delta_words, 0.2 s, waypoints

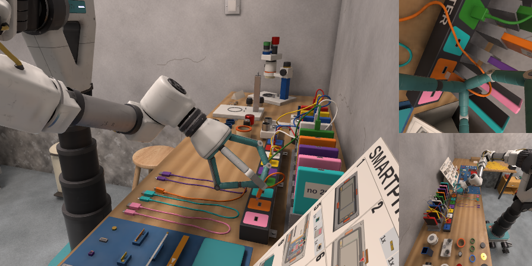R 146 339 536, 74 64 -20, 60 -77 -24, 0, tips 0 -6 163, 6 0 168, -7 1 168. Base. Camera 409, 0 36 93, 100 1 0

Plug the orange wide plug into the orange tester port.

R right 1 down 2 tipaway 0t500503499i486495491m514495492 B500500500
